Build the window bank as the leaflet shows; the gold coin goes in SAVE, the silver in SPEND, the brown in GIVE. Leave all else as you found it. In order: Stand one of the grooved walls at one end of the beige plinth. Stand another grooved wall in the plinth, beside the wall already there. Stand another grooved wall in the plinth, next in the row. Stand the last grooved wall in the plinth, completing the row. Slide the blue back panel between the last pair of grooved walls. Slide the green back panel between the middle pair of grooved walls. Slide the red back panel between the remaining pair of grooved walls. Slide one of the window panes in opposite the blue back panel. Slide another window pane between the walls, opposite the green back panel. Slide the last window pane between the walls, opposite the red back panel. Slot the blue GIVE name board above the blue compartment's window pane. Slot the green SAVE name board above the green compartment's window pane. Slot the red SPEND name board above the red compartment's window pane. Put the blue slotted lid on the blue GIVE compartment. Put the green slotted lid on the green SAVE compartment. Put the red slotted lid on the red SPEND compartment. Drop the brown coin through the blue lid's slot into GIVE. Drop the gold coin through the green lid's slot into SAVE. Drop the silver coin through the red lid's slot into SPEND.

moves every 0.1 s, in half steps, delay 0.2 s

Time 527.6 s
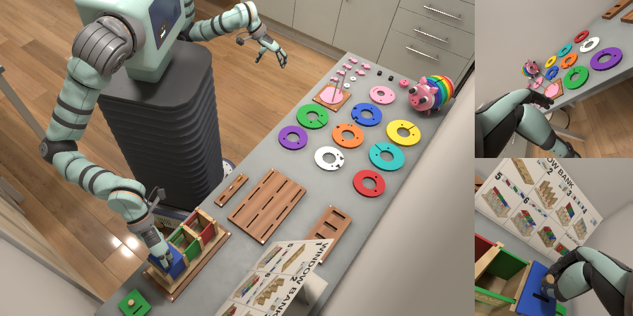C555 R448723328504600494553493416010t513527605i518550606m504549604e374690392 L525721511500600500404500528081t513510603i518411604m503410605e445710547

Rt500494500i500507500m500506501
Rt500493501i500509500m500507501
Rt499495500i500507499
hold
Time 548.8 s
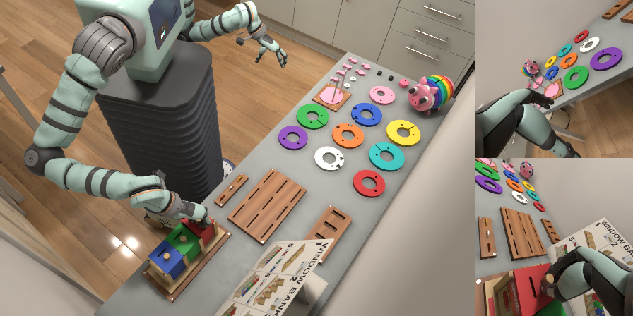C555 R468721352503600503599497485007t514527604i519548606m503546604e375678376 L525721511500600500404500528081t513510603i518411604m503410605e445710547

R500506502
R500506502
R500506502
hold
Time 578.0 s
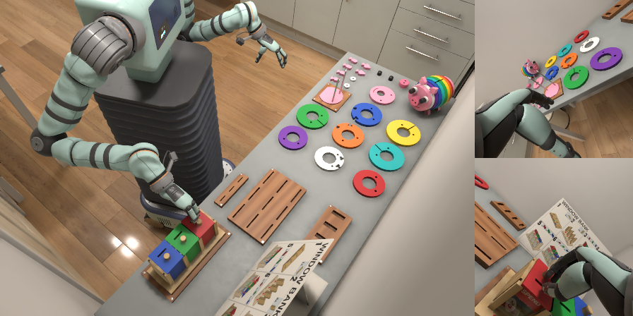C555 R463721356519597483570475434009t512529604i518550605m504550605e367687398 L525721511500600500404500528081t513510603i518411604m503410605e445710547

R511436499501498502500t500486500i500514500m500514500
R525420500505498505500t500483500i500517500m500517500
R543420500511496513500t500482500i500517500m500518500e558480405
R558428498514494518500t500481500i500518500m500518500e583470387
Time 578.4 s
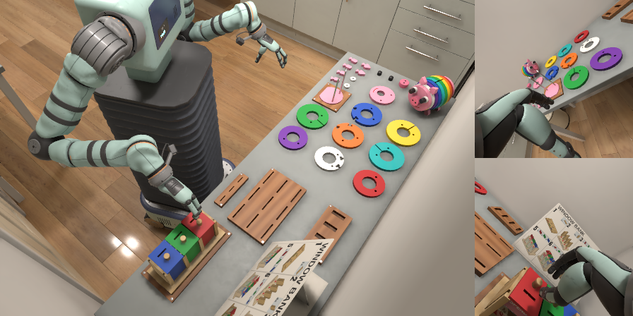C555 R465710356518597484571476434030t512519604i518561605m504561605e368685394 L525721511500600500404500528081t513510603i518411604m503410605e445710547

R563440497516494518500t501481500i500518500m500518500e592464393
R560452498514494518500t501484498m500515500e588458410
R543464500511496513500i500508499e566462440
R526474502508496508500t500497499
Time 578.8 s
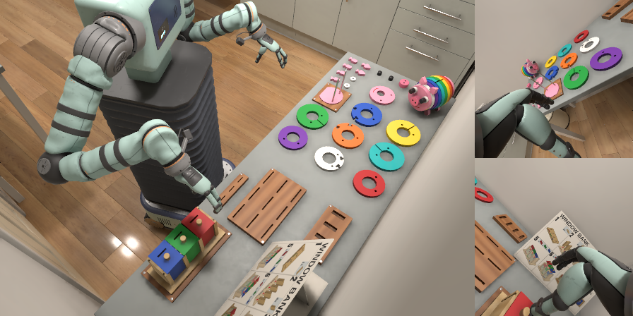C555 R477696356505600496576493435076t512495605i518584605m504584605e384680372 L525721511500600500404500528081t513510603i518411604m503410605e445710547

R512486503
hold
R500496502500500500500
hold
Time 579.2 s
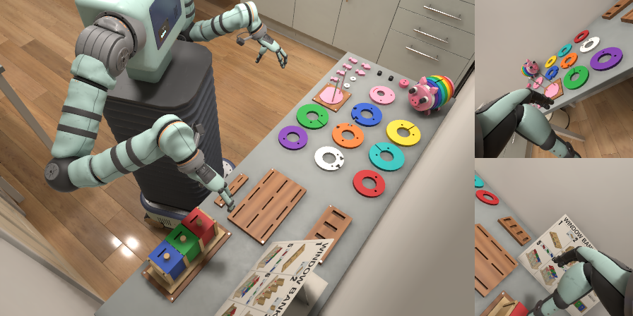C555 R482692356500600500578500437080t513490603i518588605m504590605e394673362 L525721511500600500404500528081t513510603i518411604m503410605e445710547

R500498502
hold
hold
R499496504
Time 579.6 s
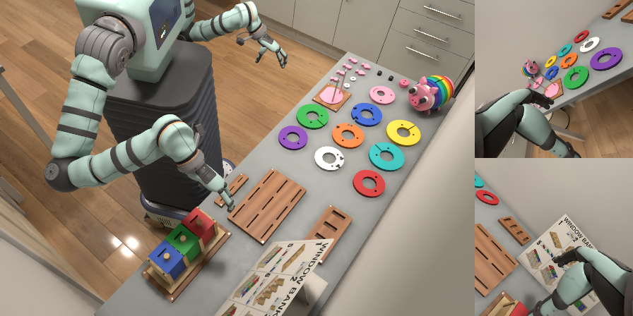C555 R482692356500600500577501437080t513490603i518588605m504590605e394673362 L525721511500600500404500528081t513510603i518411604m503410605e445710547

hold
hold
hold
hold
hold
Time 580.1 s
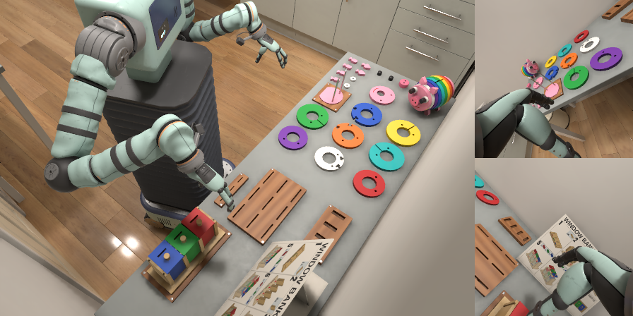C555 R482692356500600500577500437080t513490603i518588605m504590605e394673362 L525721511500600500404500528081t513510603i518411604m503410605e445710547

hold
hold
hold
hold
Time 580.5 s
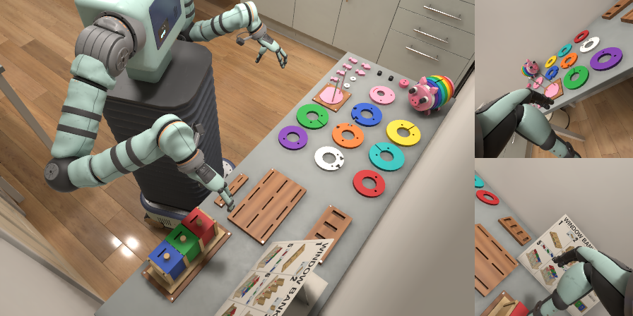C555 R482692356500600500577500437080t513490603i518588605m504590605e394673362 L525721511500600500404500528081t513510603i518411604m503410605e445710547

done
